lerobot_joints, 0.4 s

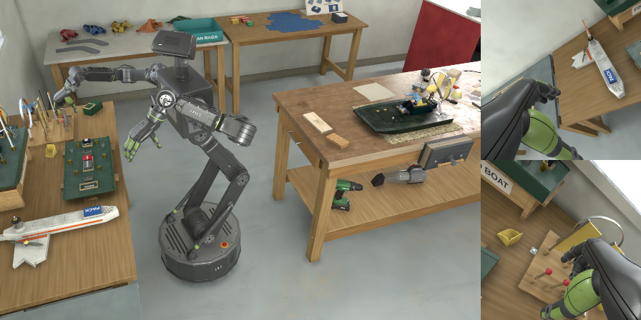R joints 40 65 -23 100 53 -80 30, 517 -437 167, 0 -1 -100, 98 -22 0, 54, tips 15 0 125, 15 93 127, 6 44 74, -10 40 66, -22 39 59. L joints 31 105 8 119 104 -85 30, 342 381 387, 0 0 -100, -100 0 0, 96, tips 15 12 123, 21 -106 124, 4 -106 125, -13 -107 122, -28 -104 102. Torso joints 462. Base. Camera 604 1516 1231, -40 -67 -62, -87 50 1
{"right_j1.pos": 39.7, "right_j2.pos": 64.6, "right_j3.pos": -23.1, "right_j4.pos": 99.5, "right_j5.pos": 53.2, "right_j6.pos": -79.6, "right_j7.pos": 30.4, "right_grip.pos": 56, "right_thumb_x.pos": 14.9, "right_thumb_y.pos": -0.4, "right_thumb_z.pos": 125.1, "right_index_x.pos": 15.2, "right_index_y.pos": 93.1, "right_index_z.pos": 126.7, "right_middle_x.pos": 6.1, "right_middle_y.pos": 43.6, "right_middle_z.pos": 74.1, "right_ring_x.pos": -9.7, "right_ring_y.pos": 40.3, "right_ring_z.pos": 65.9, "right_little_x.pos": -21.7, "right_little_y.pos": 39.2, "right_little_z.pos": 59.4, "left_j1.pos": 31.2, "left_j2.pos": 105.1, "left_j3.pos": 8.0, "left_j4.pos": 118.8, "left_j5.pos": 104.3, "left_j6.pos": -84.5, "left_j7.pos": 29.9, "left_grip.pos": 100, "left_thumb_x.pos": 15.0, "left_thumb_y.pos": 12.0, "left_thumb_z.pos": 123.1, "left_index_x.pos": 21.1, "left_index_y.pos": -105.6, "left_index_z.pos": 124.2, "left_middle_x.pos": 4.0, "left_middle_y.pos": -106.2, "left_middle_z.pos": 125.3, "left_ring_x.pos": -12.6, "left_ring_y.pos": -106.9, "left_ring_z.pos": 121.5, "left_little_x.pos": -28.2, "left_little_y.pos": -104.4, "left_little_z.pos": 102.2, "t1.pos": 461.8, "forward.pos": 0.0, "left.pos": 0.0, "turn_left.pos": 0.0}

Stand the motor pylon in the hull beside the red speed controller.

{"right_j1.pos": 40.4, "right_j2.pos": 66.9, "right_j3.pos": -20.9, "right_j4.pos": 91.9, "right_j5.pos": 57.8, "right_j6.pos": -76.9, "right_j7.pos": 22.2, "right_grip.pos": 46, "right_thumb_x.pos": 14.9, "right_thumb_y.pos": 9.2, "right_thumb_z.pos": 124.7, "right_index_x.pos": 15.2, "right_index_y.pos": 86.8, "right_index_z.pos": 125.4, "right_middle_x.pos": 6.1, "right_middle_y.pos": 43.6, "right_middle_z.pos": 74.0, "right_ring_x.pos": -9.7, "right_ring_y.pos": 40.3, "right_ring_z.pos": 66.0, "right_little_x.pos": -21.6, "right_little_y.pos": 39.2, "right_little_z.pos": 59.4, "left_j1.pos": 31.2, "left_j2.pos": 105.1, "left_j3.pos": 8.0, "left_j4.pos": 118.8, "left_j5.pos": 104.3, "left_j6.pos": -84.5, "left_j7.pos": 29.9, "left_grip.pos": 100, "left_thumb_x.pos": 15.0, "left_thumb_y.pos": 11.9, "left_thumb_z.pos": 123.1, "left_index_x.pos": 21.1, "left_index_y.pos": -105.6, "left_index_z.pos": 124.2, "left_middle_x.pos": 4.0, "left_middle_y.pos": -106.2, "left_middle_z.pos": 125.3, "left_ring_x.pos": -12.6, "left_ring_y.pos": -106.9, "left_ring_z.pos": 121.5, "left_little_x.pos": -28.2, "left_little_y.pos": -104.3, "left_little_z.pos": 102.2, "t1.pos": 461.8, "forward.pos": 0.0, "left.pos": 0.0, "turn_left.pos": 0.0}
